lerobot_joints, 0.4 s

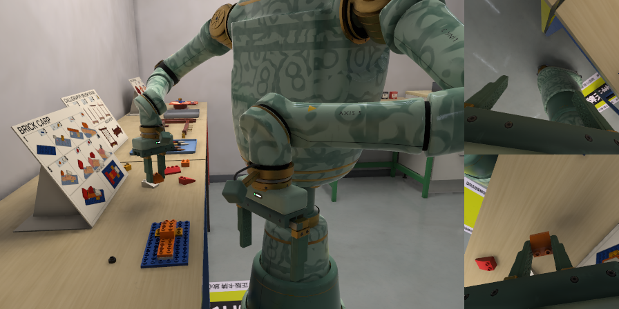R joints 27 66 -60 126 80 -95 -15, 280 -293 79, 0 -1 -100, 98 20 0, 31. L joints 39 56 -63 121 90 -105 92, 335 256 106, 0 0 -100, 0 -100 0, 110. Torso joints 453. Base. Camera 678 628 410, -57 -78 -26, -80 59 -2
{"right_j1.pos": 26.9, "right_j2.pos": 65.5, "right_j3.pos": -60.4, "right_j4.pos": 126.5, "right_j5.pos": 79.6, "right_j6.pos": -94.8, "right_j7.pos": -15.3, "right_grip.pos": 28, "left_j1.pos": 39.3, "left_j2.pos": 56.4, "left_j3.pos": -62.9, "left_j4.pos": 120.7, "left_j5.pos": 90.0, "left_j6.pos": -105.4, "left_j7.pos": 91.5, "left_grip.pos": 100, "t1.pos": 453.0, "forward.pos": 0.0, "left.pos": 0.0, "turn_left.pos": 0.0}

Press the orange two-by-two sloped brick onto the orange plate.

{"right_j1.pos": 35.8, "right_j2.pos": 44.6, "right_j3.pos": -65.3, "right_j4.pos": 119.5, "right_j5.pos": 84.2, "right_j6.pos": -112.2, "right_j7.pos": 16.6, "right_grip.pos": 0, "left_j1.pos": 39.3, "left_j2.pos": 56.4, "left_j3.pos": -62.9, "left_j4.pos": 120.7, "left_j5.pos": 90.0, "left_j6.pos": -105.4, "left_j7.pos": 91.5, "left_grip.pos": 100, "t1.pos": 453.0, "forward.pos": -0.1, "left.pos": -0.1, "turn_left.pos": 0.0}
